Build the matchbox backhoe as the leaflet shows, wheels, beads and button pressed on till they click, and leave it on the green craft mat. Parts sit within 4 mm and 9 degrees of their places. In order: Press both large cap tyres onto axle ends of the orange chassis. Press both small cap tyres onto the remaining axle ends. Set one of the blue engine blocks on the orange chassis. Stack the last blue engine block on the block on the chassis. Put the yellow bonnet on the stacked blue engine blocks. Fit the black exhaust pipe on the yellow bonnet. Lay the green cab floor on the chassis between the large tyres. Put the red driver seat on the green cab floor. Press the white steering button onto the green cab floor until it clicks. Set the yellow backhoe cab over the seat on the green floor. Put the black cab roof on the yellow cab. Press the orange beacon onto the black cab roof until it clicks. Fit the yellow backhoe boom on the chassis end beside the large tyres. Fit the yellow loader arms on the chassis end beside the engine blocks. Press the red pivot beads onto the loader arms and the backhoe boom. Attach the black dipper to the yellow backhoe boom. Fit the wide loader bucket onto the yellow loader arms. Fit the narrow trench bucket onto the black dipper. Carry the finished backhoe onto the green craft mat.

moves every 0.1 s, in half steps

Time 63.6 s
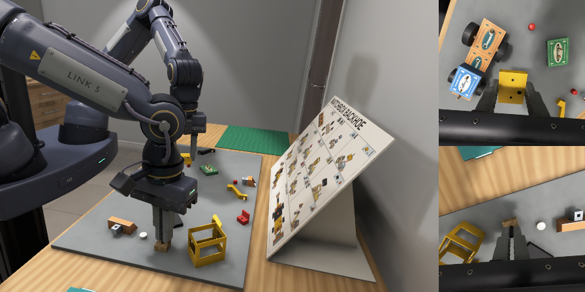C521 R478592348500600501409500542005e412495331 L479580414500600500597500523039e446483474

L404478465500564500500
L432490476499546502500
L458502487499526502500
L479512495499512502500
L492514499500504500500
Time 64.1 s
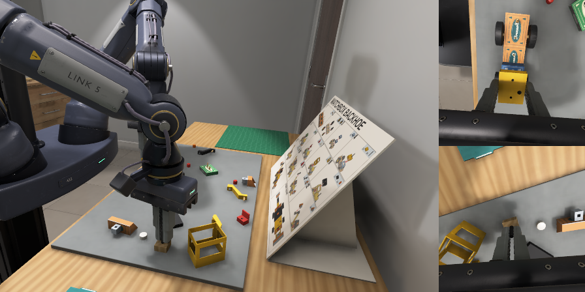C521 R478592348500600501409500542005e412495331 L460578406500600500598500479039e443480472

L499510502
hold
hold
hold
L499502502
L499506502
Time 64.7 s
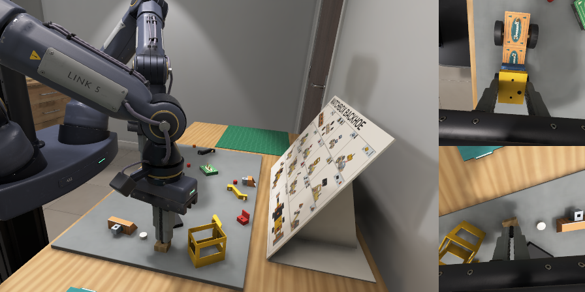C521 R478592348500600501409500542005e412495331 L460580406500600500598500479039e444481472

L499508502
L499508502497500501500
L497510501
L497510501
L499508502
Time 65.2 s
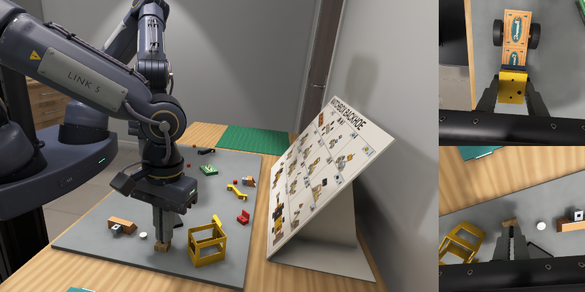C521 R478592348500600501409500542005e412495331 L460583406499600499598500479039e445482471

L499506502
hold
hold
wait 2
L498500499
L498502499
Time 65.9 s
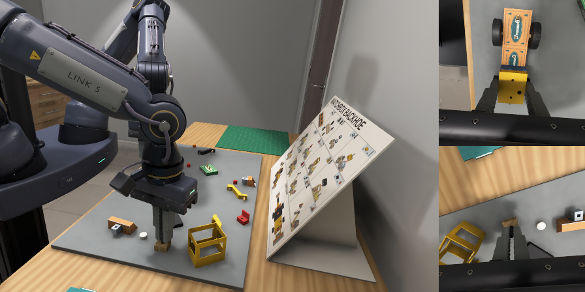C521 R478592348500600501409500542005e412495331 L460584406499600499598500479039e445482471

L499502502500500500511
hold
hold
hold
hold
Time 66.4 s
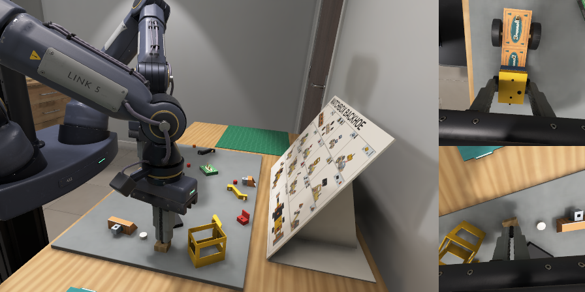C521 R478592348500600501409500542005e412495331 L460584406499600499598501479050e445482471

hold
R499496502
R499486502
R499476504 L497496501
R495468507498506499500 L497488501
R495468513499514502500 L499476502
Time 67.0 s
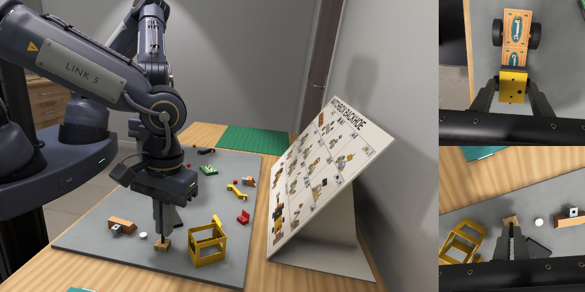C521 R478588348501600500410500543005e410492332 L460583406499600499598501479050e445482471

R491474526499530502500 L502462507500498500500
R487480542500548500500 L506452513500496500500
R483480560500566500500e499476527 L518448527500490500500
R482476570500578500500e499474534 L530450540500484500500
R480476576500586500500 L540466550500478500500
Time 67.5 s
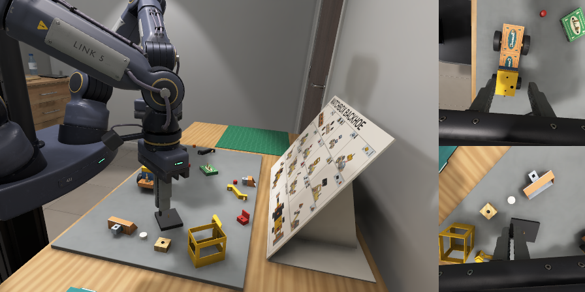C521 R475582361500600500442500581005e409486339 L464571411500600499599500486050e440478478

R479476578500584500500 L542484555500474500500
R477474583500576500500 L554494570503466499500
R473470590500566500500 L566498584503456499500e500502542
R472468598500550500500 L572500591500452500500
R471466607502538501500 L575500594500452500500
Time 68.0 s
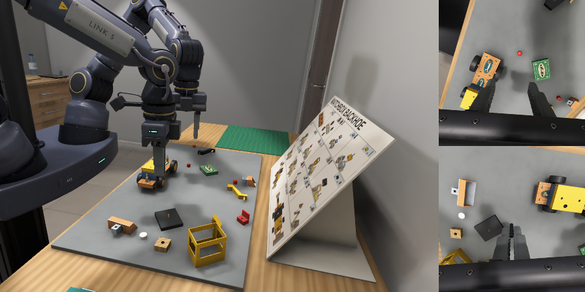C521 R469574384501600500503500600005e408478352 L481569431500600500598500521050e439477489

R471468600502528501500 L568498585500456500500
R475474583500520500500 L552498569501464498500
R481488559500512500500 L538498549501474498500
R489502537500506500500 L524500529501484498500
R495512515 L509500512
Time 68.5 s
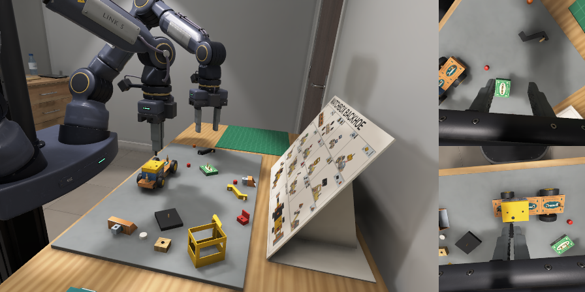C521 R464570404500600500520500598005e409475361 L494569448500600500587500549050e439478494

R497514503502502501500
R498508499 L498498499500500500500
L498498499
hold
hold
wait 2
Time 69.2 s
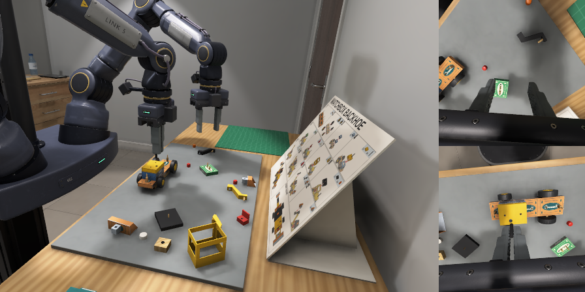C521 R464572405500600500521500598005e410475361 L494569448500600500587500550050e439478495

R497500497 L499498497
hold
R499498497
hold
hold
R498504499
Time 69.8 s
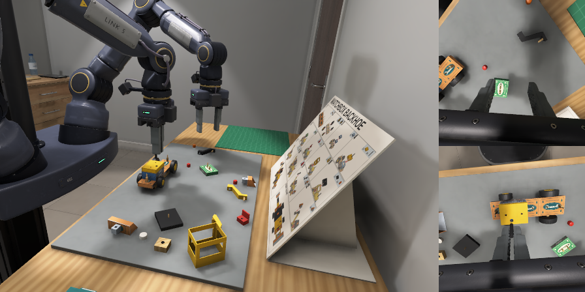C521 R464572404500600500521500598005e410475361 L495569448500600500587500550050e439478494

R498510499
R498518499499500502500
R500520500
R499516502
R497512501e511508498
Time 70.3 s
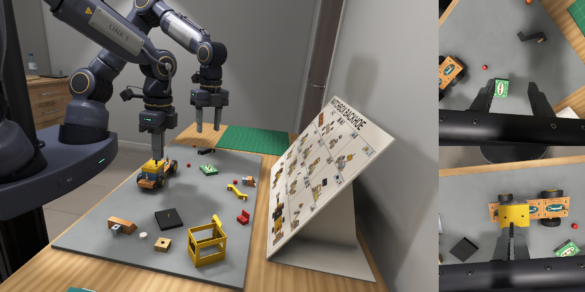C521 R464576404499600500521500598005e413477362 L495569448500600500587500550050e439478494

R498510499e510508495
R498508499
R498506499
R498504499
R498502499
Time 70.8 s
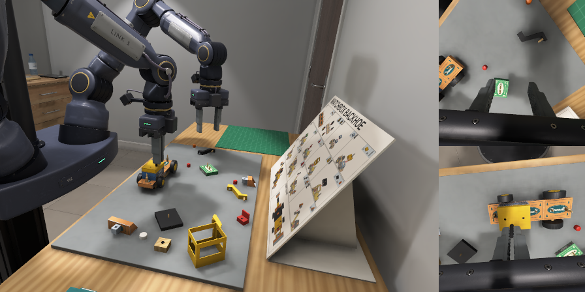C521 R464579404499600500521500598005e414478361 L495569448500600500587500550050e439478494

R497500501
hold
hold
R498502499 L500506489500500500510
R498504499 L502518477
R498504499 L509534456
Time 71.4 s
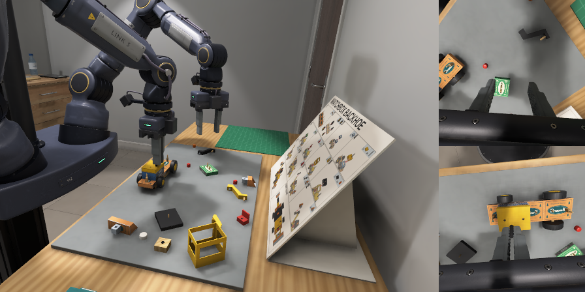C521 R464579404499600500521500598005e414478361 L495571446500600500587500550050e441479493

R498504499500502500510 L512546441
L513556432
L512552434
L509540450
L504524470
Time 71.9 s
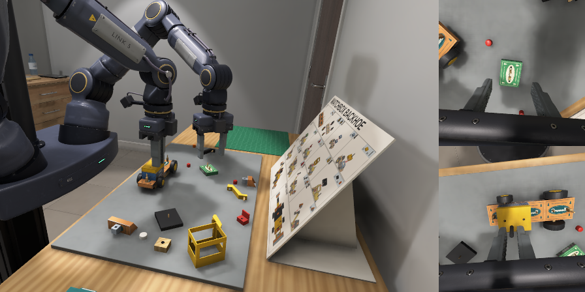C521 R464580404499600500522500598015e415478361 L498583431500600500587500550060e452488481

L501508485
R497496501
R497488501 L499498502
R500478500
R500464500
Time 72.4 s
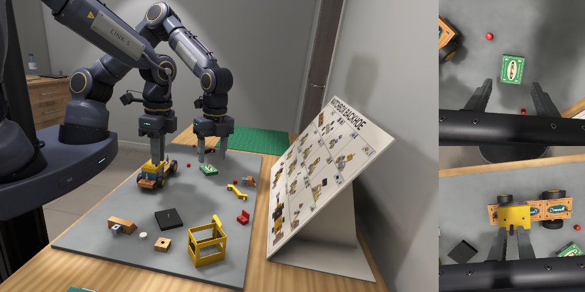C521 R464578404499600500522500598015e413477361 L499585428500600500587500550060e452489479

R503454497500496500500
R517462487500488500500
R536478475500480500527
R563492460500468500500 L498500499
R586496447500456500500
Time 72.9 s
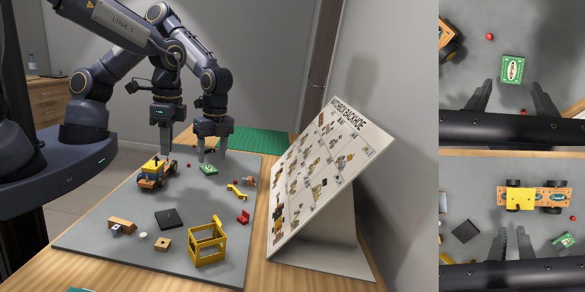C521 R472570399499600500506500600022e414479358 L499585428500600500587500550060e452489479

R598500437500450500500
R605500431501444498500
R604500432501444498500
R600500437499446497500
R590508442499452497500e556572496
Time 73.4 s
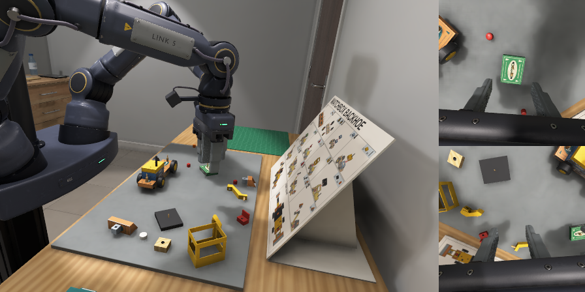C521 R501570381499600500458499591042e429494355 L499586428500600500587500550060e452489479

R574520452499462497500
R563548458499470497500
R554572468501476498500
R537566479501484498500
R524548485499492497500
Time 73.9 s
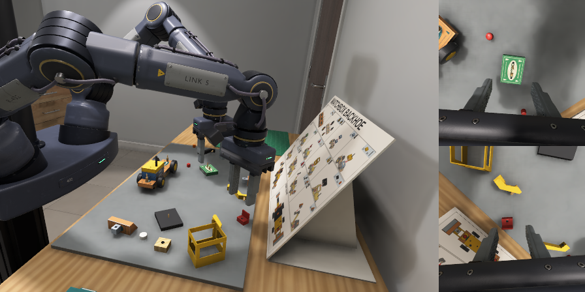C521 R516582371499600501436499577042e441512356 L499586428500600500587500550060e452489479

R511522493
hold
R497498501500500500500
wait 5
R497498501
hold
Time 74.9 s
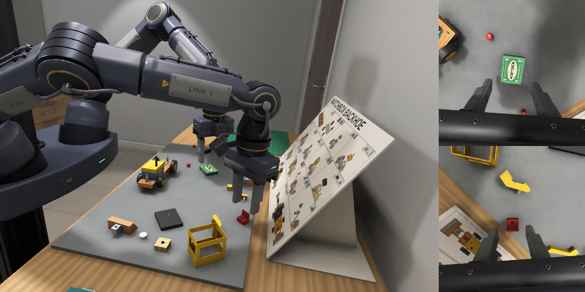C521 R518587369500600500435500576042e442515356 L499586428500600500587500550060e452489479

hold
R497502501 L491498514500502500500
R496508501 L483498524500504500500
R496516501500504500500 L481496529500504500500
R497522501500506500500 L483496526500506500500
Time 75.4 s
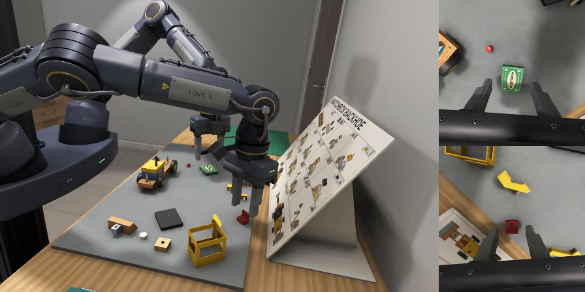C521 R518589370500600500436500577042e442515356 L496585433500600500588500547060e451487482

R497526501500506500500 L488498517
R496524499501506498500
R496518499501506498500
R497508501
R499502502
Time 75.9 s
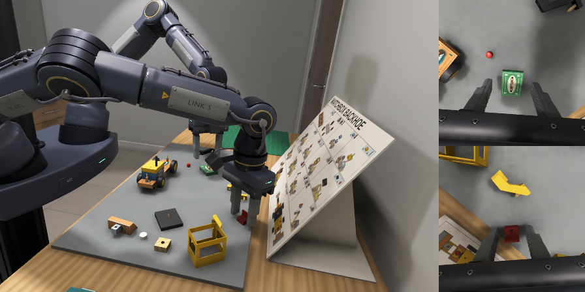C521 R518594370500600501439500580042e442517355 L495585434500600500589500546060e450486484

hold
hold
R497498501498500499477
hold
R497498501500500500500
hold
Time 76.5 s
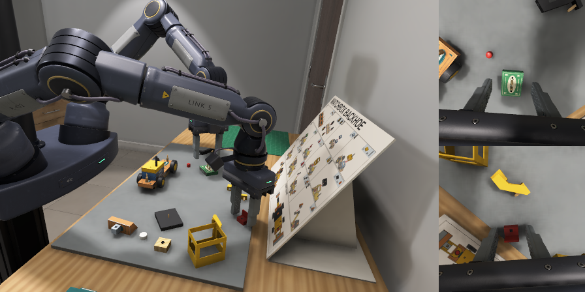C521 R518594370500600500439500579042e443517356 L495585434500600500589500546060e450486484

hold
hold
R498500499500500500496
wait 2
L498504499
L498512499
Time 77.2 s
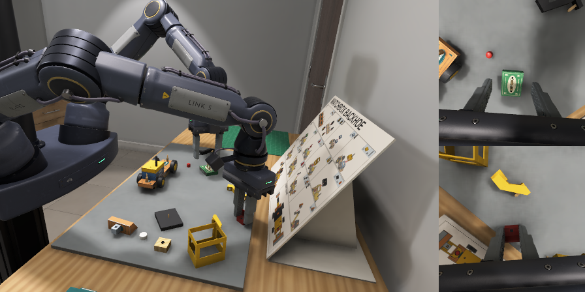C521 R518594370500600500439500580022e443517356 L495586434500600500589500546060e450486484

L499522502
L499530502
L500534500
L498532499
L498524499
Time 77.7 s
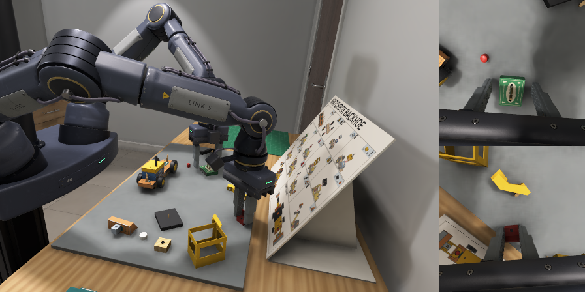C521 R518594370500600500439500580022e443517356 L495594434500600500589500546060e453489482

L500514500
L500506500
hold
hold
L498498499500498500477
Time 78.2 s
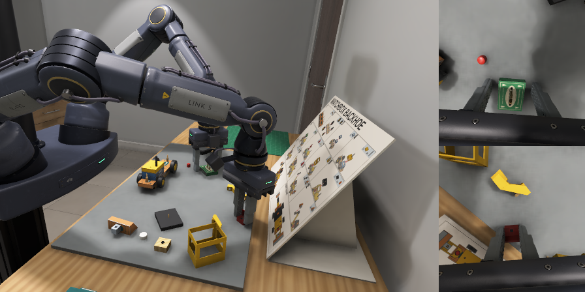C521 R518594370500600500439500580022e443517356 L495596434500600500589500546060e454490482

hold
hold
hold
hold
hold
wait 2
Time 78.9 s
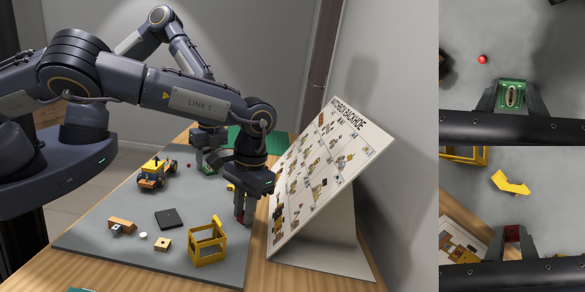C521 R518594370500600500439500580022e443517356 L495596434500600500588500547040e454490482

L497490501501500498497
L496478501
L492460497500492500500
L487444494500482500500
L479430488500468500500
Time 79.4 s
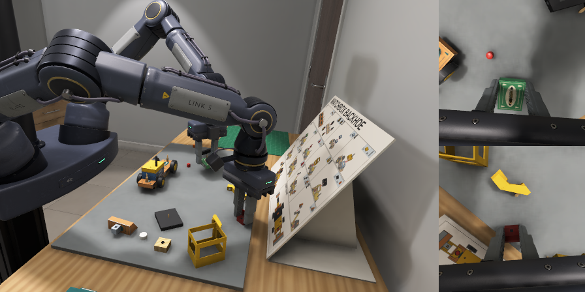C521 R518594370500600500439500580022e443517356 L494588433500600500585500553039e450486482

L469426485500452500500
L467450484500444500500
L469478485499440502500
L468496482499430502500
L462498481500416500500
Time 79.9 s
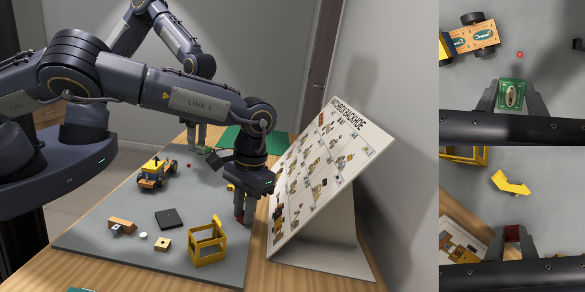C521 R518594370500600500439500580022e443517356 L486577429500600500546500589039e441478479

L457498479500412500500
L457498479500410500500e476484477
L459500479500410500500
L460500480500412500500
L459498479500410500500
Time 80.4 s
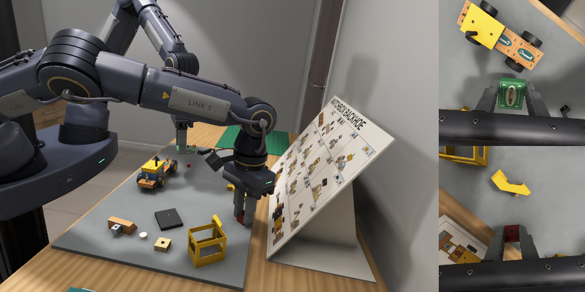C521 R518594370500600500439500579022e443517356 L475577423500600500465500594039e433473472

L459498479500410500500
L459498479500412500500
L460500480498412499500
L465502484498426499500
L472504488499440502500
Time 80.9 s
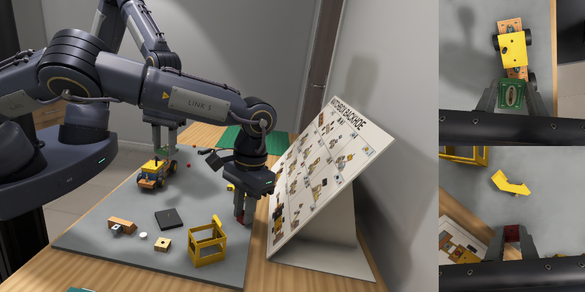C521 R518594370500600500439500579022e443517356 L465577418500600499408501539039e424470465

L482516492499462502500
L489526494500480500500
L496526499500492500500
L497518501
L497510501
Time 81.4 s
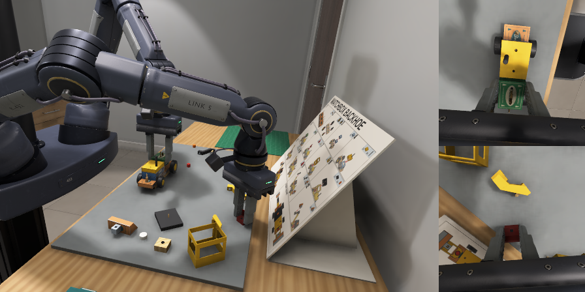C521 R518594369500600500439500580022e443517356 L462583416500600499402500520039e424471460

hold
hold
hold
L499502502503500499500
L499506502505500498500
L497510501507500498500
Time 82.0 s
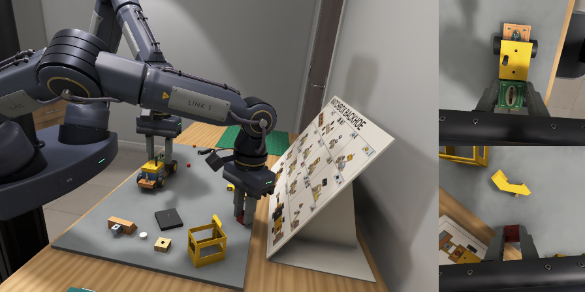C521 R518594369500600500439500580022e443517356 L462584416500600501402500521039e424472459

L497512501507500498500
L499510502
L499508502
L499508502
L499508502
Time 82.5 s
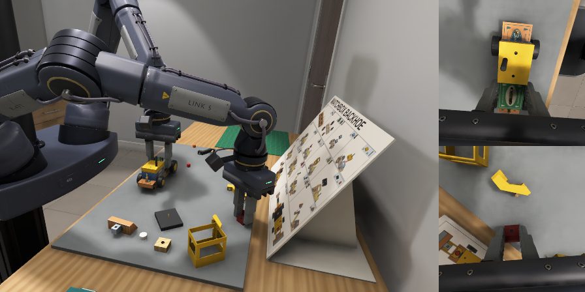C521 R518594369500600500439500580022e443517356 L462587417501600504402500521039e425473456

L500506500
hold
L497500501
L497500501
hold
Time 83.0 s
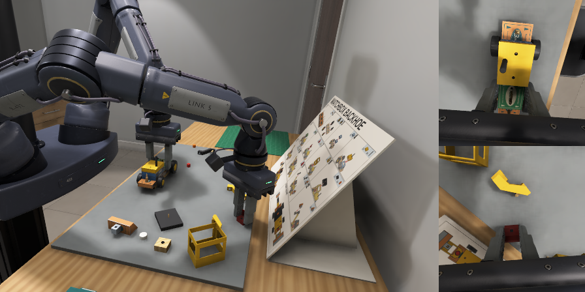C521 R518594369500600500439500580022e443517356 L462588417501600504402500521039e425473455

hold
hold
L499500502
L499502502
L497504501500500500511
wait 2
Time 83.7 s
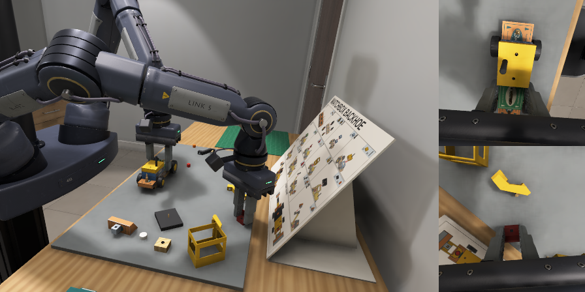C521 R518594369500600500439500580022e443517356 L462589417501600504402500521039e425473455

hold
hold
hold
R497498501 L500496500
R497490501 L500490500
R497480501 L497482501
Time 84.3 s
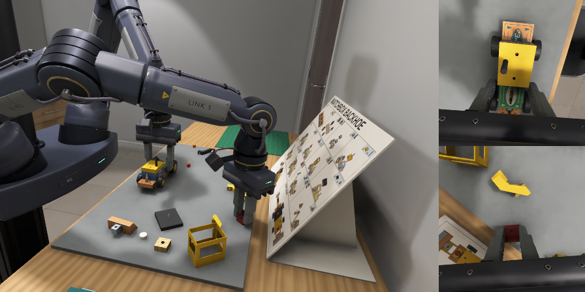C521 R518594369500600500439500580022e443517356 L462588416501600504402500521050e425473455

R493472508500498500500 L497468501
R485472514500496500500 L499456502500502500500
R469476529500490500500 L504454508500506500500
R449482548500482500500 L510458518500514500500
R432480567500474500500e470450489 L523468538499530502500
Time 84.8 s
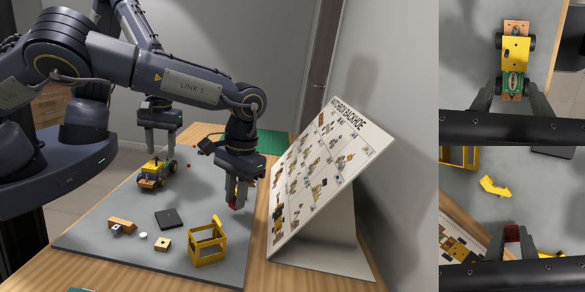C521 R511588376500600500433500574022e438508355 L464578418501600504403500526050e422470461

R419478580500470500500e467448493 L537478559499548502500
R412476584500468500500e466450499 L554484582499568502500
R409476585499468502500 L564486596499580504500
R411476585499468502500 L567484600499584504500
R411476585500468500500 L568484602499586502500
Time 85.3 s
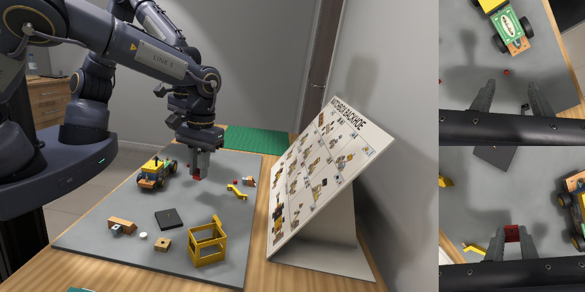C521 R488582398501600499414501551022e429494355 L479573440500600502438498578050e428470480

R411476585502468501500 L568484602497588501500
R412476584501468503500 L567486600497588501500
R421480576499470502500 L561488591499578502500
R434484562499476502500 L550488577500566500500
R453494543500484500500e502496511 L535492552498548499500
